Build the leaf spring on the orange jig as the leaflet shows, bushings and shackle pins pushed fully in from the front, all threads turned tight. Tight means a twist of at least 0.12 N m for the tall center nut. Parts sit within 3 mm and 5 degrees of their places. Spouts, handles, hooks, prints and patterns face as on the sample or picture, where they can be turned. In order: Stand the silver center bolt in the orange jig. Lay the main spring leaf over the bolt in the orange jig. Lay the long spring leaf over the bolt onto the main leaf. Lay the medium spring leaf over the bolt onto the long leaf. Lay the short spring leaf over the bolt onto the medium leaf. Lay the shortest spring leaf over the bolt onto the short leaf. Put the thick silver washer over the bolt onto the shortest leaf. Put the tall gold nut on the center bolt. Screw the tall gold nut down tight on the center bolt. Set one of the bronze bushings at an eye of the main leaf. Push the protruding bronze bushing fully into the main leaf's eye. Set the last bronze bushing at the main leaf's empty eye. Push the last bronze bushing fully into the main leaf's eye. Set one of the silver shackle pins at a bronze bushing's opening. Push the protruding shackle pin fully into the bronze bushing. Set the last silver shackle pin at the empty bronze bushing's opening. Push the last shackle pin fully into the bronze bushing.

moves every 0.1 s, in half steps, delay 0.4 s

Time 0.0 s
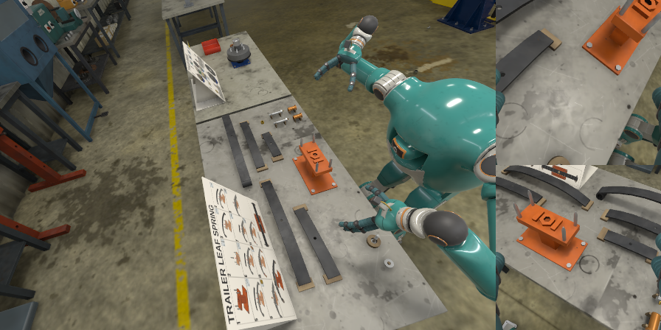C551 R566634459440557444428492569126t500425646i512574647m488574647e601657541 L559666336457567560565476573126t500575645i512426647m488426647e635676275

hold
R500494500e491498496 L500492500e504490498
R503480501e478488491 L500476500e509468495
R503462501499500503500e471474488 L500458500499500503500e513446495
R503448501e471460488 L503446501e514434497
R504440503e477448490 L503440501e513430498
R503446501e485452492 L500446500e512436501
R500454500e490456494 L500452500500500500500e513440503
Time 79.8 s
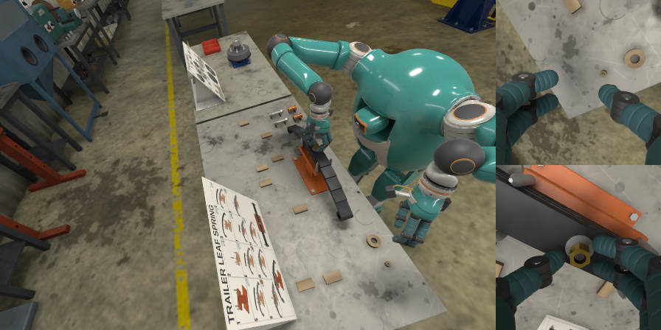C551 R542668408500600500573500432023t500480645i512520647m488520647e513599477 L574651309478595478531528591035t500527646i512475647m488475647e657601298

R501500497501388502500
R502502499501388502500
R502500499501388502500
R502500499503386501500
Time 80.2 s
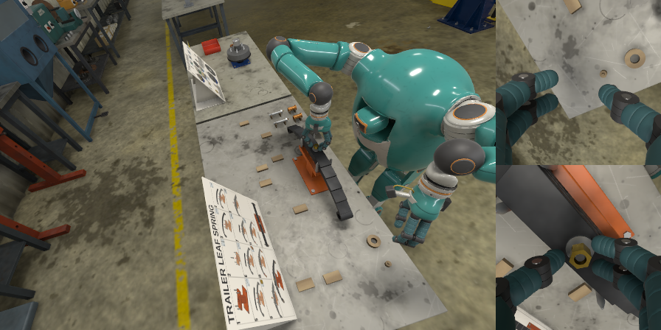C551 R542668408500600500596500471023t500480645i512519647m488519647e513601477 L574651309478595478531528591035t500527646i512475647m488475647e657601298

R502500499502386499500e498510496
R502500499500388500500
R500500500500388500500
R503502501501388502500
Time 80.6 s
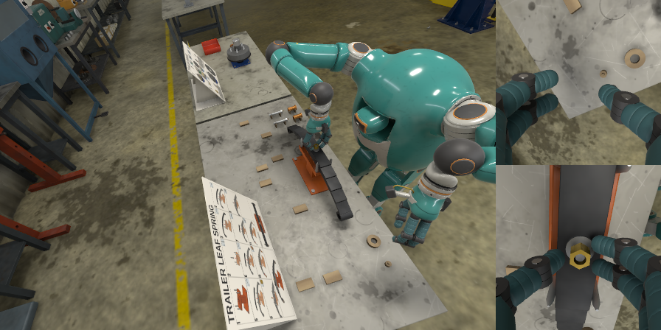C551 R542668407499600500586501551022t500480645i512519647m488519647e512605476 L574651309478595478531528591035t500527646i512475647m488475647e657601298

R502500499501388502500
R502500499500386500500
R501500502502386499500
R501500502503388501500e497510499
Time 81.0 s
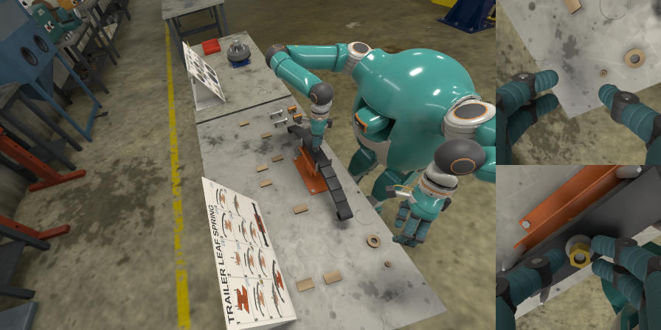C551 R542668407500600500520500598022t500480645i512519647m488519647e511608475 L574651309478595478531528591035t500527646i512475647m488475647e657601298

R501500502500388500500
R501500502500388500500
R499500503500388500500
R500500500500386500500
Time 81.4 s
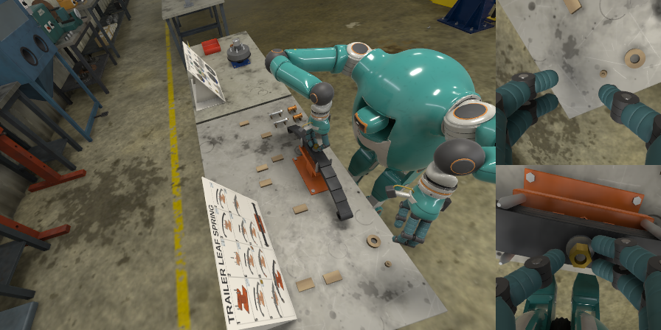C551 R543668407500600500441500581022t500480645i512519647m488519647e510612475 L574651309478595478531528591035t500527646i512475647m488475647e657601298

R498500501501386502500e499508498
R498500501501388502500
R499500503500388500500
R501502502502388499500t500504500i500496500m500496500
